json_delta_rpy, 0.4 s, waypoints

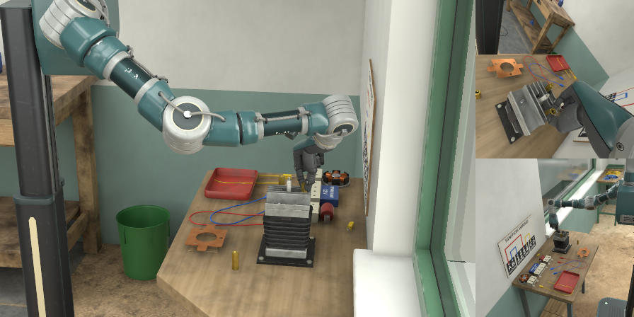R 575 -139 180, 0 1 -100, -44 90 1, 2, tips 16 35 124, 16 59 126, 7 45 63, -10 43 56, -22 41 51. Base. Camera 475 -1678 829, -3 93 -36, 100 4 0

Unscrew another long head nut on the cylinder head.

{"arm": {"position": {"x": 0.1, "y": -1.9, "z": -1.3}, "rotation": {"roll": -0.4, "pitch": 0.2, "yaw": -38.7}, "grip": 0.07, "thumb": {"thumb_x": 0.9, "thumb_y": -2.5, "thumb_z": 0.2}, "index": {"index_x": 1.1, "index_y": 3.3, "index_z": 0.3}, "middle": {"middle_x": 0.0, "middle_y": 0.1, "middle_z": 0.0}, "ring": {"ring_x": -0.3, "ring_y": -0.4, "ring_z": 0.3}, "little": {"little_x": 0.7, "little_y": -0.8, "little_z": 0.6}}, "base": {"forward": 0.0, "left": -0.1, "turn_left": 0.0}}
